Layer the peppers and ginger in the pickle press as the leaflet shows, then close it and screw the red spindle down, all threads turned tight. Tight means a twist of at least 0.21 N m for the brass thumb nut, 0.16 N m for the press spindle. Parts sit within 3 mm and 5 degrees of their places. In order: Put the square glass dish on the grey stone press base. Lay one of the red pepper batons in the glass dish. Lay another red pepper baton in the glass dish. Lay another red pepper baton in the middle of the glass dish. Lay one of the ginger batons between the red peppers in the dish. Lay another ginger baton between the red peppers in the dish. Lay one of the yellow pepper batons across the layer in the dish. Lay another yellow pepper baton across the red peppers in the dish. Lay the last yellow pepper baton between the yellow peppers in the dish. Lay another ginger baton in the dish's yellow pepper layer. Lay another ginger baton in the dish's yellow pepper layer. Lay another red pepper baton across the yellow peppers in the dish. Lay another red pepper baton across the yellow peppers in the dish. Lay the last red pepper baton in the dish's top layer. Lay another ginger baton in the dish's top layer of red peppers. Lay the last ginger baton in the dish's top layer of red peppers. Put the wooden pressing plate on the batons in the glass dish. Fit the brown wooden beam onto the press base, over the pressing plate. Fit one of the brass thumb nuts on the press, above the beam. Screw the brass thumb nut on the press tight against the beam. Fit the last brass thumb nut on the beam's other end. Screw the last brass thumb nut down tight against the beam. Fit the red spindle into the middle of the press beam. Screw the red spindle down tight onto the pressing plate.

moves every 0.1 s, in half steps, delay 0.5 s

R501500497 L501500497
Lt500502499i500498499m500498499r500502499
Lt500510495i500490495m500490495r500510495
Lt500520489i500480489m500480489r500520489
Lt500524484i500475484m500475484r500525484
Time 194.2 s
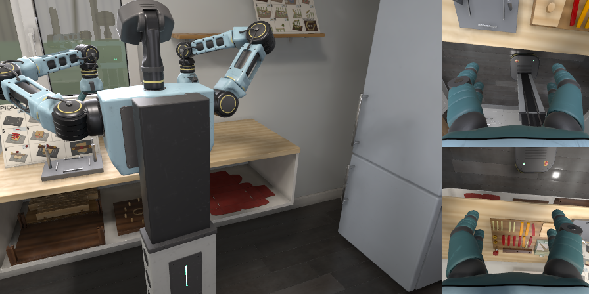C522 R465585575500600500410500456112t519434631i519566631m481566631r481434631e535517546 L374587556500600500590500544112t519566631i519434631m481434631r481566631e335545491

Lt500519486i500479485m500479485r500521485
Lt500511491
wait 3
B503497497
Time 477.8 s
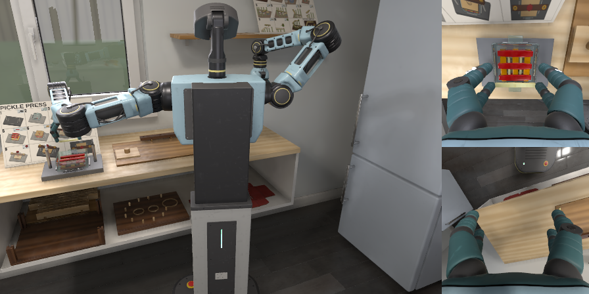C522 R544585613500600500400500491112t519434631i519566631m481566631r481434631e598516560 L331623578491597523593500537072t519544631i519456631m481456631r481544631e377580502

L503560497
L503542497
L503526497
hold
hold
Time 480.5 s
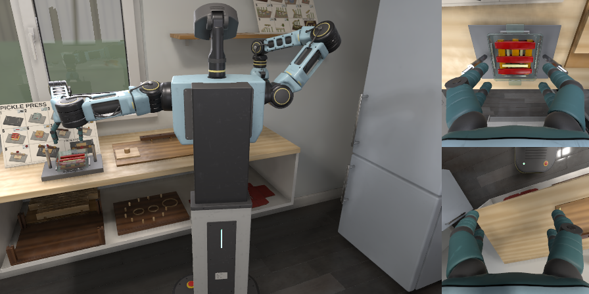C522 R544585613500600500400500491112t519434631i519566631m481566631r481434631e598516560 L331624578500600502593499536086t519551631i519449631m481449631r481551631e372576512

hold
hold
hold
hold
hold
hold
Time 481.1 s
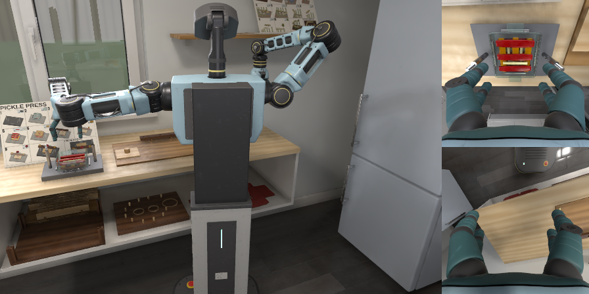C522 R544585613500600500400500491112t519434631i519566631m481566631r481434631e598516560 L331622578500600500593499536086t519551631i519449631m481449631r481551631e372575514

B500498498
B500490491
B500478480
B500466468
B499455457
B498445449
B498438442
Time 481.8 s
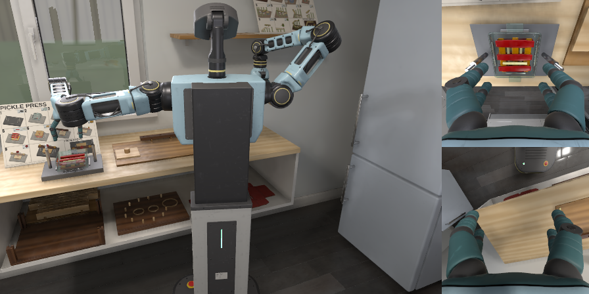C522 R545584613500600500400500492112t519434631i519566631m481566631r481434631e600516559 L332622579501600500594499535086t519551631i519449631m481449631r481551631e373575515

B498433438
B497431435
B497431435
B497434437
B498439442
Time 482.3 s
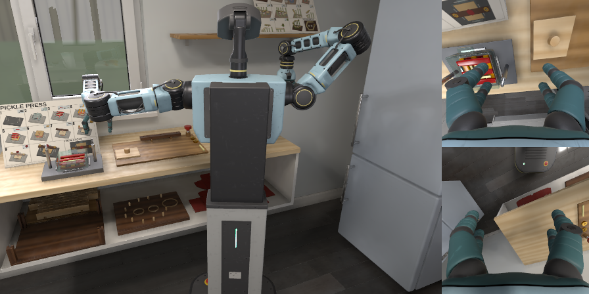C522 R583585605500600500400500508112t519434631i519566631m481566631r481434631e628517543 L367621605500600500598500520086t519551631i519449631m481449631r481551631e397575534

B498446449
B499455458
B499465468
B500478479
hold
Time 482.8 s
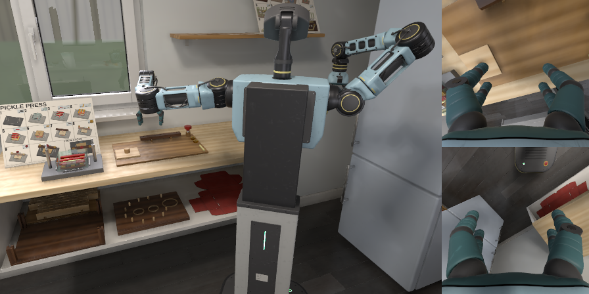C522 R630585586500600500404500528112t519434631i519566631m481566631r481434631e657516520 L418621629500600500600500500086t519551631i519449631m481449631r481551631e429575553

hold
hold
hold
hold
hold
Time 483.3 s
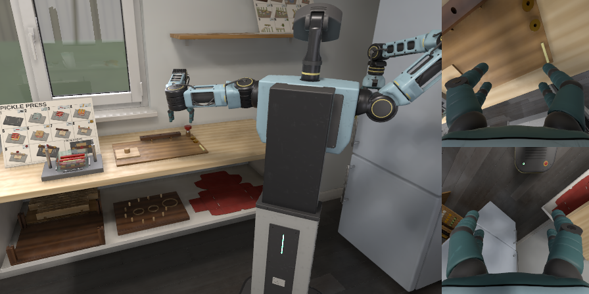C522 R656585569499600500408499539112t519434631i519566631m481566631r481434631e677516498 L451621638500600500599500488086t519551631i519449631m481449631r481551631e456575563

hold
hold
hold
L505502496498508501500
L515506495496518501500
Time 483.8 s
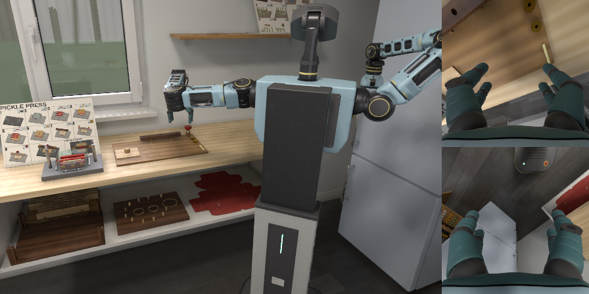C522 R654585570500600500408500539112t519434631i519566631m481566631r481434631e677516498 L449622639500600500599499488086t519551631i519449631m481449631r481551631e455575563

L531514491492538503500
L544522491489558504500
L555530487485574505500
L561536487482584508500
L567538485482590510500e503494516
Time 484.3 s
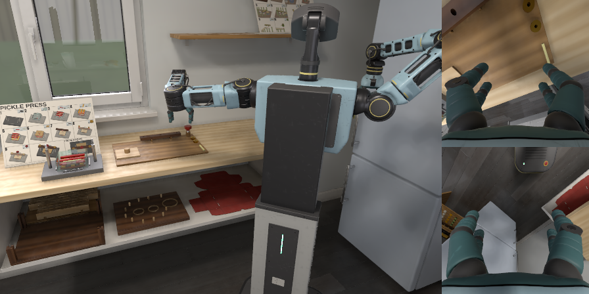C522 R654585570500600500408500539112t519434631i519566631m481566631r481434631e677516498 L450622639500600499599500485086t519551631i519449631m481449631r481551631e455575563

L569540485483592512500e505496520
L569546485486592513500e504498518
L567556485488588515500
L552576486491572511500
L538588489494552508500
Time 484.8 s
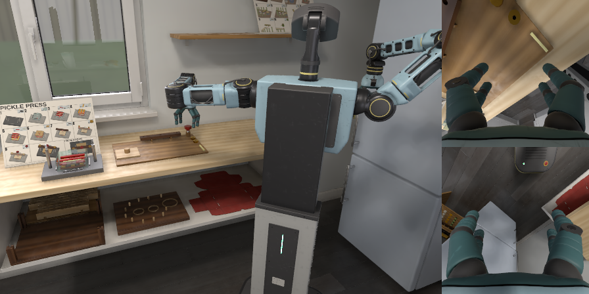C522 R654585570500600500408500539112t519434631i519566631m481566631r481434631e677516498 L459628637493599491583500444086t519551631i519449631m481449631r481551631e456573566

L523584492
L511566494499514503500
L503540497
hold
hold
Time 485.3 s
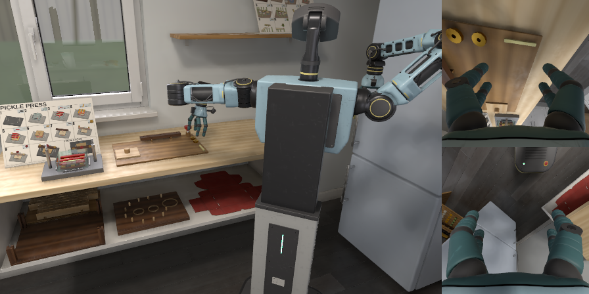C522 R654585570500600500408500539112t519434631i519566631m481566631r481434631e677516498 L469638635480597490545500411086t519551631i519449631m481449631r481551631e456572568

hold
hold
hold
hold
hold
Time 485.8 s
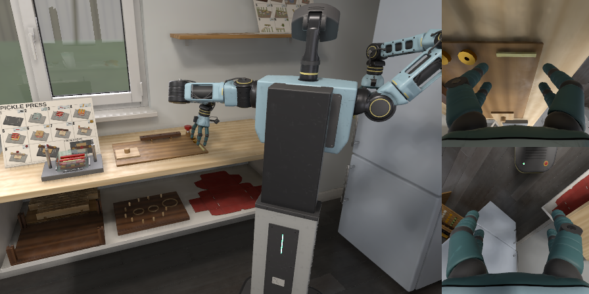C522 R654585570500600500408500539112t519434631i519566631m481566631r481434631e677516498 L471648635477597491537500407086t519551631i519449631m481449631r481551631e457571572

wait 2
L503508497
L502518495
L502532495
L502540495
L503540497
L501534497
L501522497
hold
